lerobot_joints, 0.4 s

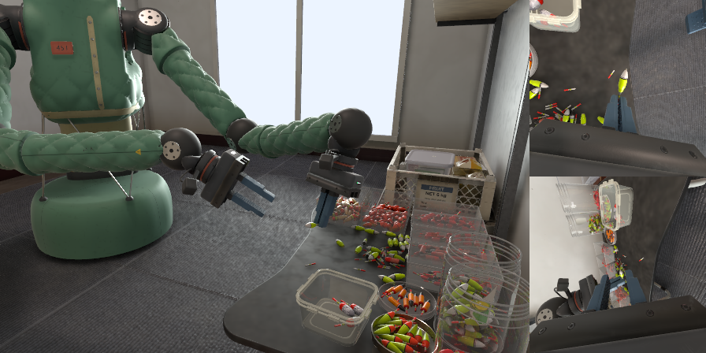R joints 57 -2 -69 66 41 -34 97, 907 381 412, 50 71 -50, -23 -45 -86, 28. L joints 41 27 -4 64 43 -105 111, 909 513 353, 3 -31 -95, -91 -41 10, 3. Torso joints 246. Camera 1546 152 684, -90 32 -30, 34 94 -1
{"right_j1.pos": 56.5, "right_j2.pos": -2.1, "right_j3.pos": -68.9, "right_j4.pos": 66.3, "right_j5.pos": 41.1, "right_j6.pos": -34.1, "right_j7.pos": 96.5, "right_grip.pos": 26, "left_j1.pos": 41.1, "left_j2.pos": 27.2, "left_j3.pos": -4.1, "left_j4.pos": 63.7, "left_j5.pos": 42.6, "left_j6.pos": -105.2, "left_j7.pos": 111.4, "left_grip.pos": 2, "t1.pos": 246.4}

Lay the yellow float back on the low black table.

{"right_j1.pos": 55.5, "right_j2.pos": 3.1, "right_j3.pos": -67.9, "right_j4.pos": 76.0, "right_j5.pos": 39.6, "right_j6.pos": -38.4, "right_j7.pos": 99.4, "right_grip.pos": 26, "left_j1.pos": 31.1, "left_j2.pos": 31.0, "left_j3.pos": -2.0, "left_j4.pos": 77.4, "left_j5.pos": 33.4, "left_j6.pos": -109.2, "left_j7.pos": 133.4, "left_grip.pos": 0, "t1.pos": 245.5}
